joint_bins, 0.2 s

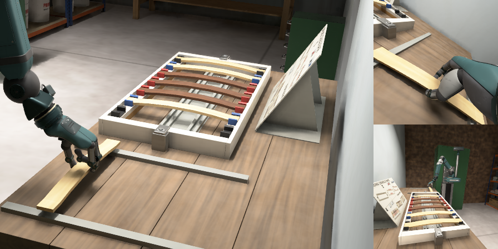R joints 74 38 130 -28 20, 216 -446 47, 22 0 -98, 0 -100 0, 20, tips 15 22 124, 15 69 125, 7 43 71. Torso joints 661. Base. Camera -779 -942 649, 89 23 -40, 28 -96 7

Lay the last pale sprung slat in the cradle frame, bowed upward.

125 107 132 145 126 12 128 128 128 128 128 128 128 128 127 128 128 128 128
